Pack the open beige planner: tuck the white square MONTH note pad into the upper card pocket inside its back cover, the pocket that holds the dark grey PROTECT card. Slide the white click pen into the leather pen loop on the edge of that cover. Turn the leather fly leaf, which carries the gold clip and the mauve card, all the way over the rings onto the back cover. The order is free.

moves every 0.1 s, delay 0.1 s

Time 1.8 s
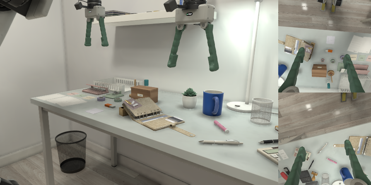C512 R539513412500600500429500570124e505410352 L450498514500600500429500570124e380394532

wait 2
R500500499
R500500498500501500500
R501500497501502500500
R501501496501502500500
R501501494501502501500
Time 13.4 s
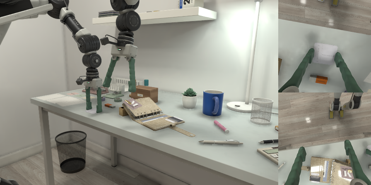C512 R481538459486597483423500563124e516431411 L442580526500600500423500563067e397447548

L501502499500491500500
L501502499500480500500
L501502500500469500500
L501502501500461500500
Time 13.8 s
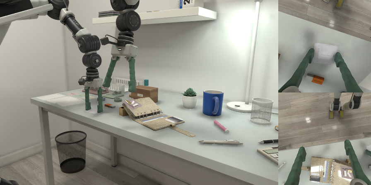C512 R481538459486597483423500563124e516431411 L442580526500600500412500547067e396448549

L500502501500456500500
L500502501500454500500
L500502501500454500500
L500502500500453500500
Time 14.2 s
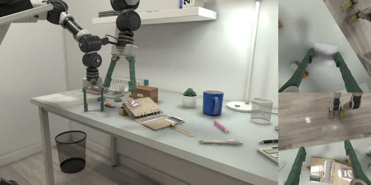C512 R481538459485597483423500563124e516431411 L442580526500600500401500483067e393454553

L500502501500453500500e496513505
L500502501500454500500
L499502501500456500500
L499502499500459500500
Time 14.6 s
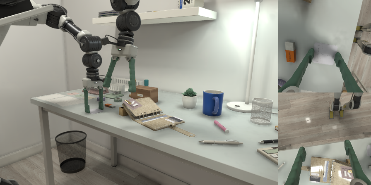C512 R481538459485597483423500563124e516431411 L442580526500600500435500424067e391460556

L500502494500467500500
L502502486500475500500
L502502480500480500500
L502502476500481500500
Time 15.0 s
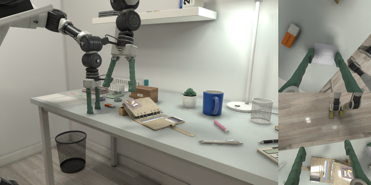C512 R481538459486597483423500563124e516431411 L442580523500600500475500403067e390465556

L502502474500481500500
L503502474500481500500
L503502473500481500500
L502502475500481500500
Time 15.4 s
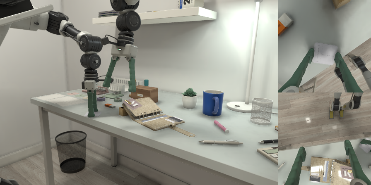C512 R481538459486597483423500563124e516431411 L443580512500600500504500400067e393469553

L502502477500481500500
L502502481500481500500
L502502485500481500500e505505492
L501502489500480500500e504503494
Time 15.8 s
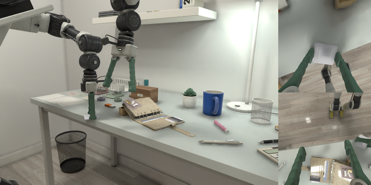C512 R481538459485597483423500563124e516431411 L444580503500600500533500405067e396473548

L500502494500477500500e504497496
L500502497500475500500e502497498
L500502499500476500500
L500502500500477500500
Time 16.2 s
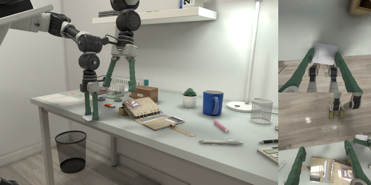C512 R481538459486597483423500563124e516431411 L444580501500600500563500422067e398472546

L500502500500481500500
L500502501500487500500e501498500
L500502501500493500500
hold
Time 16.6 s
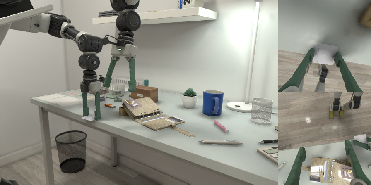C512 R481538459486597483423500563124e516431411 L444580501500600500580500440067e398473546

hold
hold
L500501500500500500516
hold
hold
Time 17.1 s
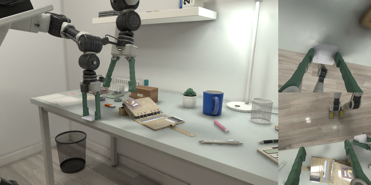C512 R481538459485597483423500563124e516431411 L444580501500600500581500441069e398473546

hold
hold
hold
L500500501
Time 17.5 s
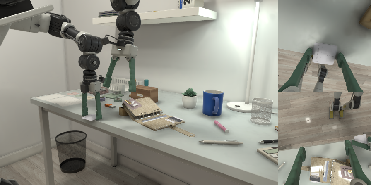C512 R481538459485597483423500563124e516431411 L444581501500600500581500441083e398473546

hold
L500498501
L500496500
L500488500e502485501
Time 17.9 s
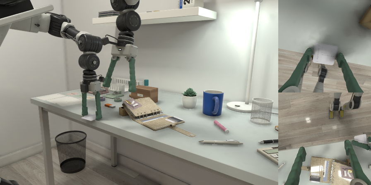C512 R481538459485597483423500563124e516431411 L444580501500600500581500441083e398473547

L500476500e503470501
R493504505500499500493 L495471507500501500500e497468508
R481513516 L485475517500503500500e485477519
R472520524500499500487 L476480527499504501500
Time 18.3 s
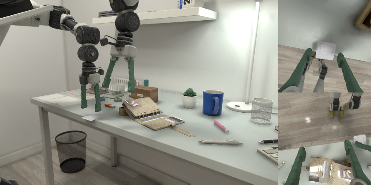C512 R479540460485597483422500563124e516431412 L443570503501600501580500440083e398463548

R469520529500499499500 L471482535499505501500
R469521527500499499489 L468485538500505500500
R470520525500499500500e488529534 L468485537500505500500
R471520524501499500493e491544529 L468484537500505501500
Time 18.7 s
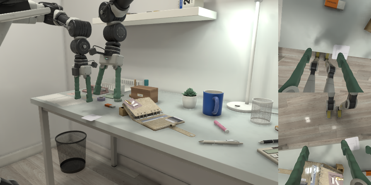C512 R466549472487597482421501561105e511438429 L430563518501600500575499434083e384456561

R471521525e488546528 L468485537500505501500e459483525
R471521526500499500493e483538529 L468485538500505501500e458484521
R470520526e478529530 L468485538500505501500e456482519
R469520525500499500494 L467486538500505501500e455481516
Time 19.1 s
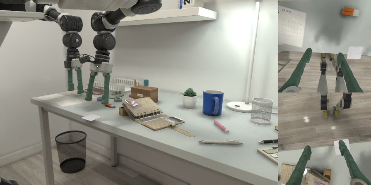C512 R453558483486597481420501560090e505456442 L416556534500600500570500429083e366449573

R470520525501499500500 L468484537500506500500e454482514
R475521521501499500500e476510524 L475488528
R482522515e480505519 L488495513500502501500
R491522509e486505513 L498499503
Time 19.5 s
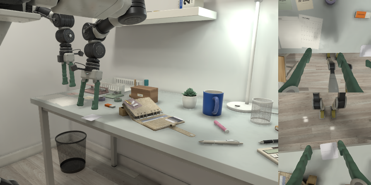C512 R441567493487597481419501559084e493464454 L404550548501600500565499424083e347443579

R498524503e493510505
R501519500501500500497
hold
hold
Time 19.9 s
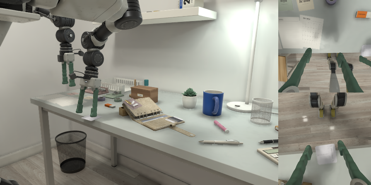C512 R439576494487597481419501559082e489467458 L404550548500600500565500424083e346442579

R500500501
hold
hold
hold
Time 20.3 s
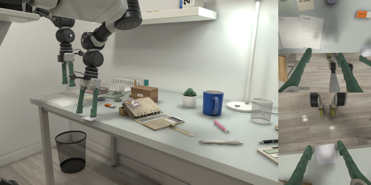C512 R439576494487597481419501559081e489467458 L404550548500600500565500424083e346442579

hold
R501508499
R501515498
R501515498
R500511500
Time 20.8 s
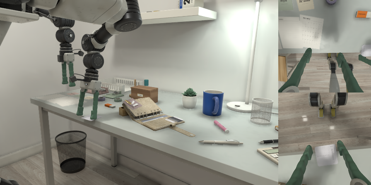C512 R440579494487597481419501559081e489470458 L404550548500600500565500424083e346442579

R500506500
hold
hold
hold
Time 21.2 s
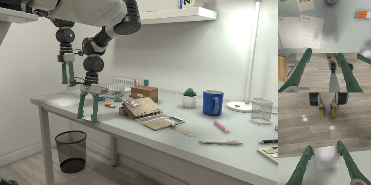C512 R440582494487597481419501559081e488472458 L404550548500600500565500424083e346442579

R500500500500500500487
hold
hold
hold
hold
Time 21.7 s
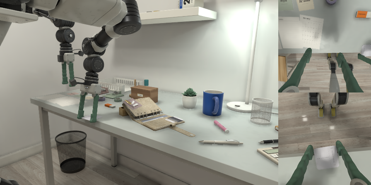C512 R440582494487597481419501559073e489472458 L404550548500600500565500424083e346442579

hold
R500500500500500500495
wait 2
R500494500
R502488500500499500500
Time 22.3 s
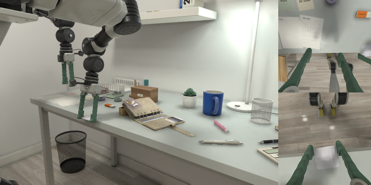C512 R440582494487597481419501559072e488472458 L404550548500600500565500424083e346442579

R512485497500492500500
R521484494500485500500
R526483493500482500500
R527483493499482500500e507475495
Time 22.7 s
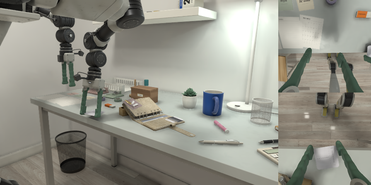C512 R446575492490598480411500546072e491466456 L404550548500600500565500424083e346442579

R527483493499482500500
R527482494499482500500
R527483493500481500500e505476495
R527484493500481500500e502469496
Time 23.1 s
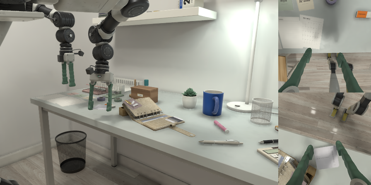C512 R458567489495597478402500520072e494456454 L404550548500600500565500424083e346442579

R529486492500482500500e503471494
R531489492500482500500e506479491
R534491491500482500500e508483489
R536494491499481500500e507488489
